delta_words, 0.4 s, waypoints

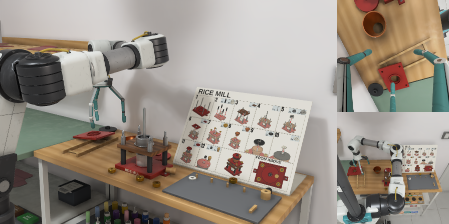R -252 370 1418, 7 100 -2, -99 7 -8, 141, tips 0 -77 200, 67 38 200, -67 38 200. Base. Camera 471, 1 22 97, 100 -2 0

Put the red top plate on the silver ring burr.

R left 51 down 32 away 72 tipaway 3 cw 37 tipright 2 open 1t500500500i500500500m500500500 B500500500
